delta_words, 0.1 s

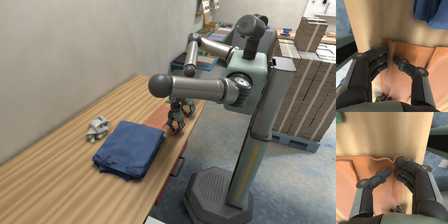R 156 756 1119, 4 100 -1, 92 -4 -40, 9, tips 0 -10 141, 23 16 145, 0 17 145, -23 17 145. L 70 757 938, 5 100 -2, -91 5 41, 11, tips 0 12 141, 23 -16 145, 0 -17 145, -23 -16 145. Base. Camera 1635, 2 55 83, 100 -3 0

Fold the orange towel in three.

R left 2 down 1 away 1 close 9t500504500i500497500m500496500r500496500 L left 3 down 1 away 1 tipaway 0 close 7t500496500i500504500m500504500r500504500 B500500500
